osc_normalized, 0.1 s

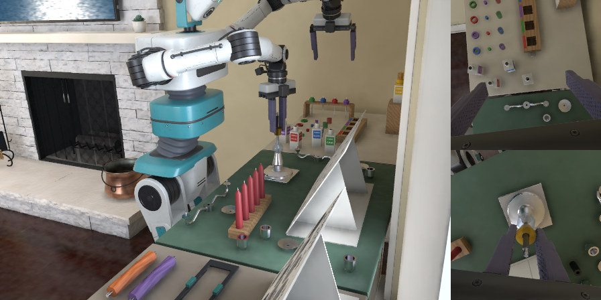R 334 115 968, 0 0 -100, 50 87 0, 30. L 457 401 1182, -1 39 -92, 100 3 0, 128. Base. Camera 857 -1291 1426, -44 83 -34, 89 45 -5

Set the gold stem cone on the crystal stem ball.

[-0.001, -0.002, -0.058, 0.000, 0.000, 0.000, 0.68, 0.000, 0.000, 0.000, 0.000, 0.000, 0.000, -1.00, 0.000, 0.000, 0.000]
